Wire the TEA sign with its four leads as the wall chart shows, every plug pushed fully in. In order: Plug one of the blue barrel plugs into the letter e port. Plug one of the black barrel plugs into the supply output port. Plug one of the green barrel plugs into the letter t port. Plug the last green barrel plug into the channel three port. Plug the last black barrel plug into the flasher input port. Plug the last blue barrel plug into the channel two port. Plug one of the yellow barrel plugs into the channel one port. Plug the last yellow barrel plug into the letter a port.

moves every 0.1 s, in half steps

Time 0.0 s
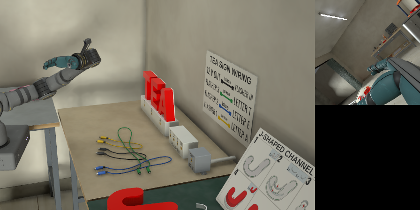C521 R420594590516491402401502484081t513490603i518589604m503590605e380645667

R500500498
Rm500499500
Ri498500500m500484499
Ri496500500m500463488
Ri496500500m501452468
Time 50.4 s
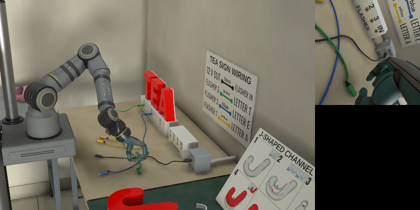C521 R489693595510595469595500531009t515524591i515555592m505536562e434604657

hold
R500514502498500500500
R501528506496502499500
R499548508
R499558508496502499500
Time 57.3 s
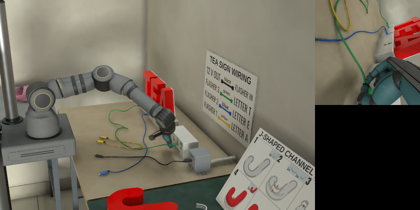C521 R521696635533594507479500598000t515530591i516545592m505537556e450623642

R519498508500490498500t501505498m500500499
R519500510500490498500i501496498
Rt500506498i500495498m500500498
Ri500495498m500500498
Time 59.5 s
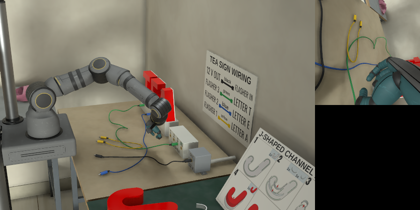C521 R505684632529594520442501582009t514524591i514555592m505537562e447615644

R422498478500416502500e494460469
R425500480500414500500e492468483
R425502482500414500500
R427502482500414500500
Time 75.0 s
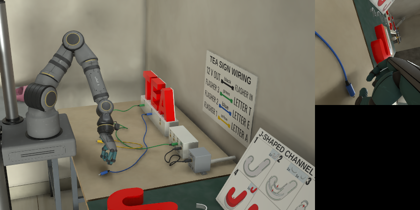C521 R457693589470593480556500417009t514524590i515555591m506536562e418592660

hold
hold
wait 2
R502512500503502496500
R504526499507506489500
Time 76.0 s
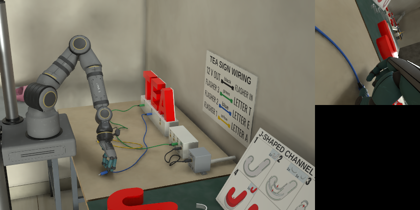C521 R458702590477596486553500415009t514524590i515555591m506536562e423596660

hold
R502514502
hold
R502502500t500502500i500498500
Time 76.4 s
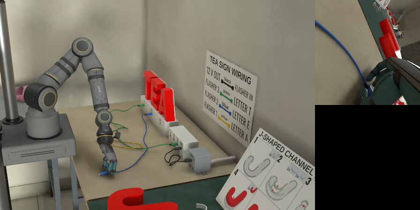C521 R458704590478597486552500415009t514524590i515555591m506536562e426599661

Rt500504500i500496500
Ri500496500
Rt500503500i500495500
Rt500502500i500495500
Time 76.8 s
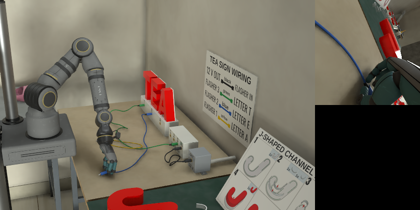C521 R459704590478597486552500415003t514527590i515550591m506536562e426599661

Rt500502500
Rt500502500i500495500
Rt500503500i501495500
Rt500501500i500497500
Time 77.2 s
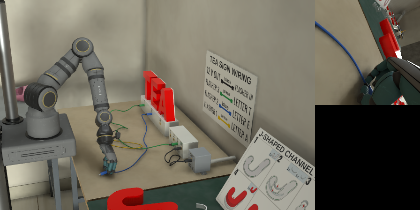C521 R459704590478597486552500415000t514529591i516545592m506536562e426599661

Rt500502499i500498499
Rt501506497i501495497m500500498
Rm500500497
hold
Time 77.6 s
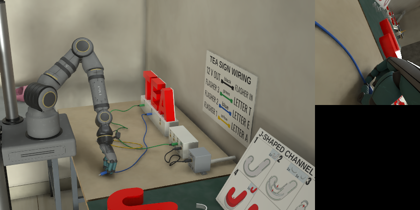C521 R459704590478597486552500415000t515530590i516545592m506536560e426599661

Rm500500497
Rm500500497
hold
Rm500500497
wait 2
R502476500m500500498
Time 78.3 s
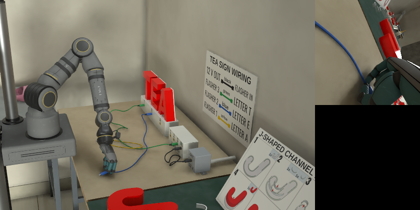C521 R459704590478597486552500415000t515530590i516545592m506536555e426599661

R504452503500496500500
R517426520500484500500
R530416542500468502500m500501499
R549430568498448502500
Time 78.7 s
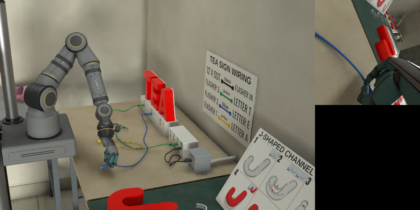C521 R460697591479597486555500417000t515530590i516545592m506536554e419592659

R562452587498432502500
R569474596498422502500
R567488594498418502500
R562492585498416500500
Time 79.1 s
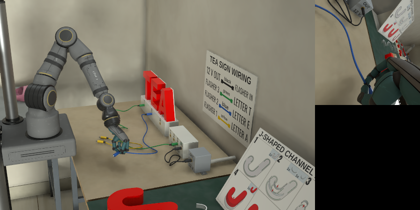C521 R469690603484596478580500440000t515530590i516545592m506537553e410587659

R554496575498416500500
R547496566498416500500
R542496561498416500500e506488483
R537496554498416500500e511490480
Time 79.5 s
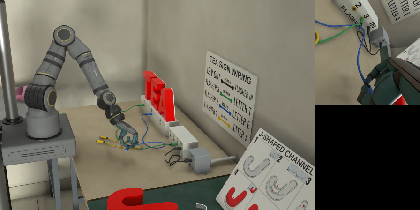C521 R478689615496596472599500485000t515530590i516545592m506537553e409586657

R535496550498416500500e519492477
R532498546500416500500e525492473
R530498544500416500500e531494472
R528498541500416500500e535500473
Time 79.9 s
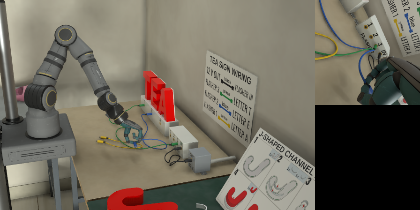C521 R484688623508595471596500529000t515530590i516545592m506537553e412584654

R527498539500416498500
R525498535500416498500
R527498533500416498500
R525498533498416500500
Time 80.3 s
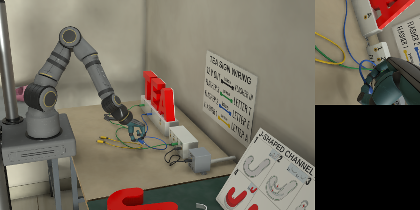C521 R488688629521595477574500567000t515530590i516545592m506537553e418586651

R525498533498416500500
R524498531500418498500e552532495
R526498531500416498500e554538497
R526500531500418498500e556542497
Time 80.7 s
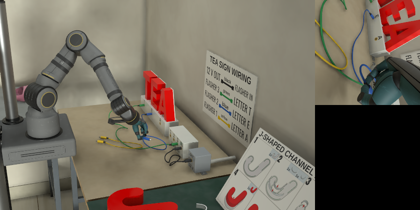C521 R492688633529595485544500590000t515530590i516545592m506537553e425590650

R528502531500416498500e558546494
R531506532502416498500
R535512532502418498500
R539520533502424500500
